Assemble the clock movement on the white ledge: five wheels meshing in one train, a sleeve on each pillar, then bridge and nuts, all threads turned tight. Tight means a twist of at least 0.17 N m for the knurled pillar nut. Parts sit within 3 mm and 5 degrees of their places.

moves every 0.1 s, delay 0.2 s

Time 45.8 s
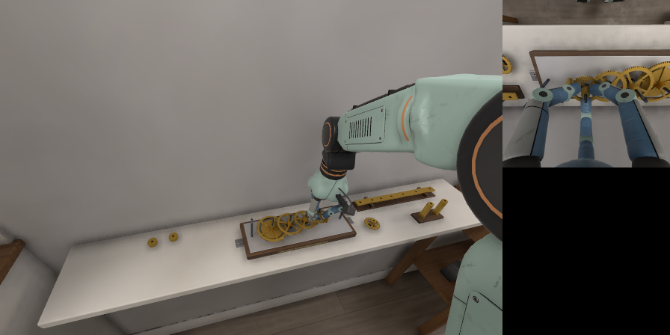C539 R546622349499600503405498530025t500478645i517509645m482510646e546519271

Ri508505501m494504500
Rt500499501i499500501m501499501
Ri495497501m504497501
Rt500501500m505497500
Ri496498500m503498500
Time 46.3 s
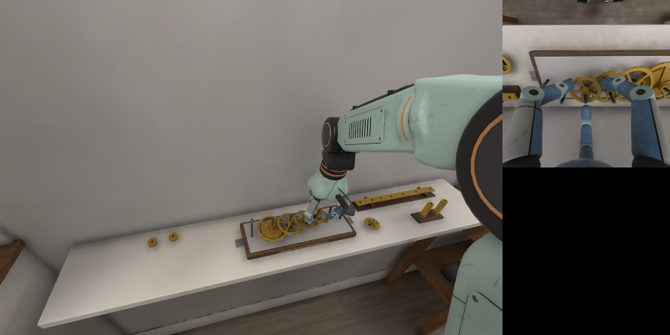C539 R546622349499600503405498530046t500471647i528516647m473516647e546519271

hold
Rt500501500
hold
R500494500
R500484500
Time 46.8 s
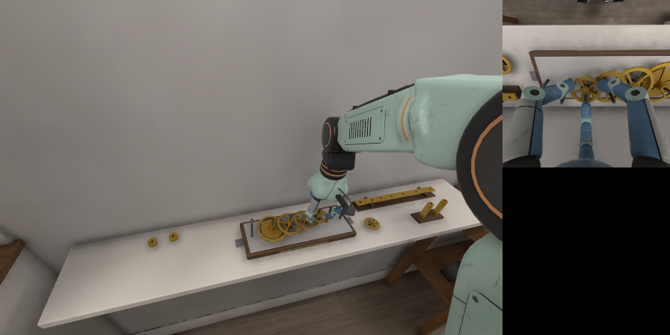C539 R546622349499600503405498530041t500472647i524514647m475514647e546519271

R502473500
R506463501
R518464501
R533477502499500500500
R544489503
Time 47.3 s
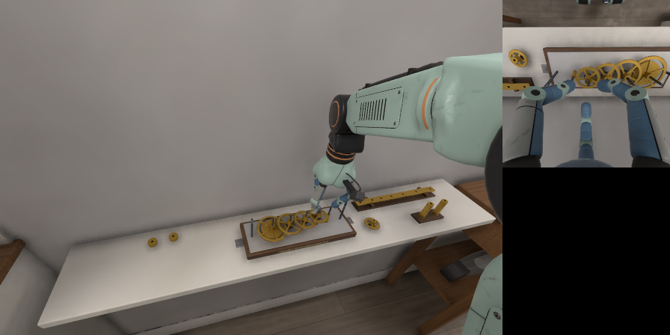C539 R550607349499600503405498530040t500472647i524514646m476514647e547517265

R548496504499500499500
R548502503499500499500
R548507502
R545517502499500499500
R536529502
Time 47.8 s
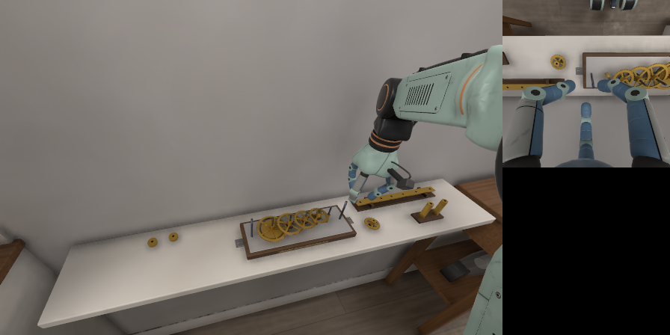C539 R575605350499600501405499530040t500472647i524514646m476514647e552518270

R526538502
R519542501
R511537500500500499500
R505528500
R501517500
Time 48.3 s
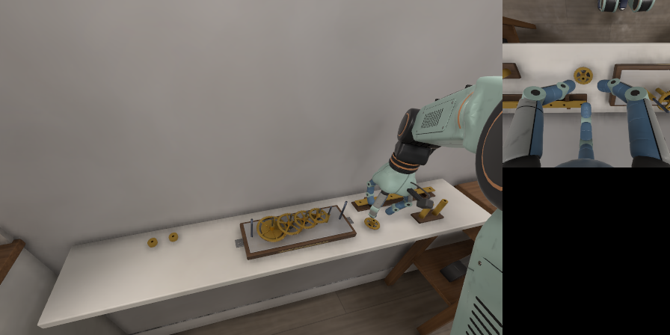C539 R589624351499600500404499530040t500472647i524514646m475514647e558523280

R500508500
hold
hold
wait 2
R500504500t500505500i496497500m505498500
R501508500
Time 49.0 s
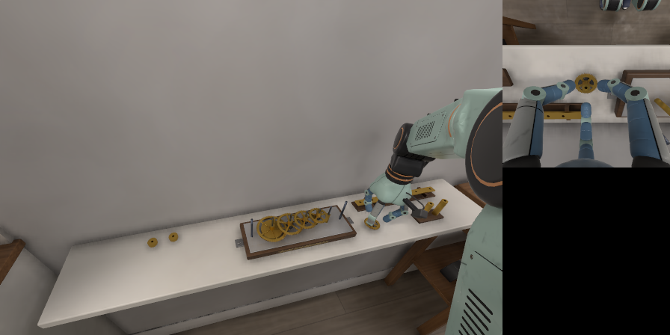C539 R589629351500600500404500530040t500472647i524514646m475514647e558524282

R501508500t500505500m505497500
R500507500t500505500i496498500m505497500
R499505500t500505500i496498500m505497500
R500504500t500505500i496498500m505497500
R500503500t500505500i496498500m505497500
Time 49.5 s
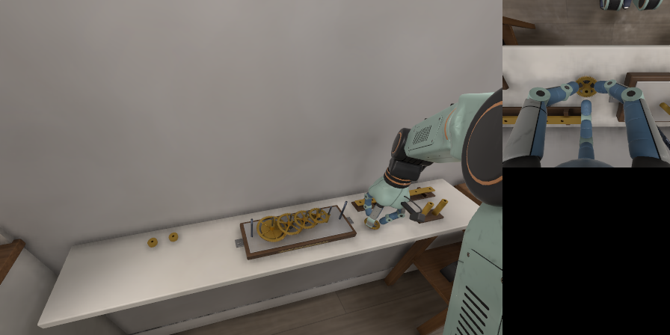C539 R589633351500600500404500530026t500480647i519511647m482510647e559525283

R500503500t500505500i496498500m505497500
R500502500t500505500i496498500m505497500
Rt500505500i496497500m505497500
Rt500503500i496497500m505497500
Rt500500499i495497500m501499500
